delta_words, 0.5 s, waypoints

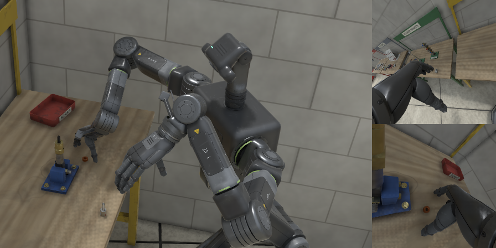R -248 1342 1653, 0 100 0, -68 0 73, 96, tips 15 -12 123, 23 106 124, 6 106 125, -10 40 66, -21 39 59. L -22 923 1052, 0 100 1, 90 0 43, 96, tips 15 12 123, 21 -106 124, 4 -106 125, -13 -107 122, -28 -104 102. Base. Camera 1381, 6 58 81, 100 -10 0

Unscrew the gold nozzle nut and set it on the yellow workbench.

R left 5 up 61 near 6 cw 18 close 27t500519502i500482501m500483500r500501499l500500500 L right 0 tipaway 0 B500500500
